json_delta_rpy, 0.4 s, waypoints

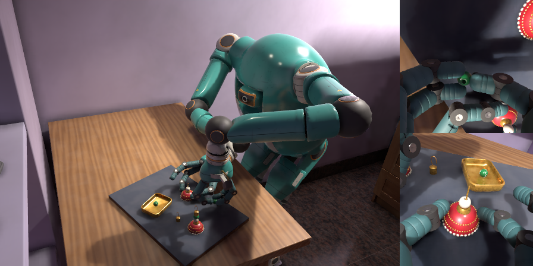R 535 247 38, 91 24 -33, 32 -92 22, 47, tips 0 -27 146, 12 57 146, -12 19 147. L 497 330 35, 0 0 -100, 98 -20 0, 2, tips 0 11 129, 12 -9 131, -12 -7 129. Base. Camera 902 923 663, -44 -75 -49, -87 49 4

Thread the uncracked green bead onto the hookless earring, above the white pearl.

{"right": {"position": {"x": 0.2, "y": 0.0, "z": -0.4}, "grip": 0.35, "thumb": {"thumb_x": 0.0, "thumb_y": 1.3, "thumb_z": -0.9}, "index": {"index_x": 0.0, "index_y": 0.1, "index_z": -0.2}, "middle": {"middle_x": 0.0, "middle_y": -3.3, "middle_z": -0.6}}, "left": {"position": {"x": 37.2, "y": -29.5, "z": 49.6}, "rotation": {"roll": -0.1, "pitch": -0.2, "yaw": 10.9}, "grip": 0.00, "thumb": {"thumb_x": 0.0, "thumb_y": -1.3, "thumb_z": -1.0}, "index": {"index_x": 0.0, "index_y": 2.2, "index_z": -2.1}, "middle": {"middle_x": 0.0, "middle_y": -0.6, "middle_z": 0.0}}, "base": {"forward": -0.6, "left": 0.0, "turn_left": 0.0}}
